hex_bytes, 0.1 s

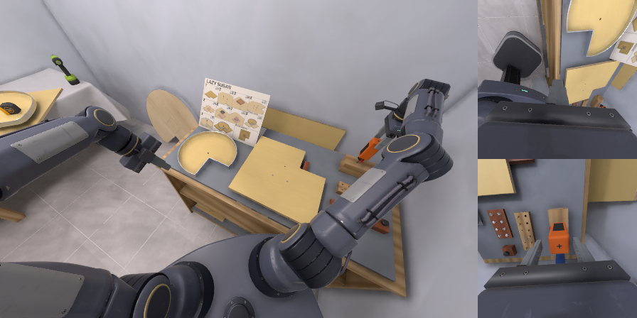R 600 494 481, -1 100 0, 46 0 89, 62. L -252 449 319, 41 91 11, 52 -33 79, 0. Base. Head -14 52. Camera 739, 0 79 62, 100 0 0

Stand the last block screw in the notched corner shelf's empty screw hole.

7D86EB7CD84B8BF71C700800800800800800800FFF800800800800800
